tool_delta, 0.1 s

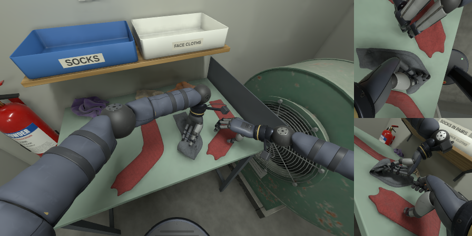R 209 543 375, -39 88 26, -73 -47 50, 62, tips 15 8 124, 21 85 125, 4 85 125, -12 86 122, -28 88 109. L 62 549 336, -37 59 -72, -27 -80 -53, 0, tips 16 -39 125, 21 -54 126, 4 -48 126, -12 -46 122, -28 -49 109. Base. Head 0 49. Camera 1400, 0 75 66, 100 0 0

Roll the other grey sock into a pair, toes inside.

R500500500500500500499t500499500r500501500l500500500 L500489497498500500501t504459477i499524488m501512493l500500500 B500500500 E501499
